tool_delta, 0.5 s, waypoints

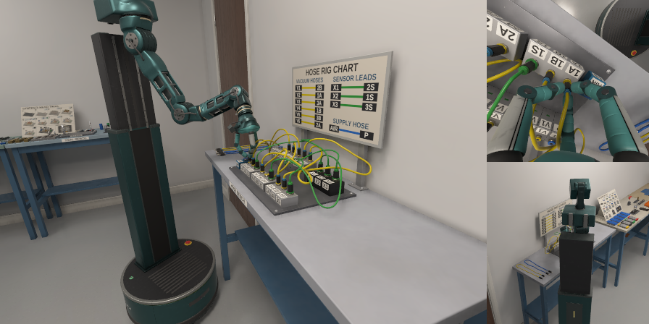R 8 271 970, 2 100 0, -34 1 94, 12, tips 0 -15 151, 13 7 151, -12 7 151. Base. Camera 1230, -2 30 95, 100 6 0

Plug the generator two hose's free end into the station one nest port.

R524513431506489500499t500496502i503501502m497502502 B500500500
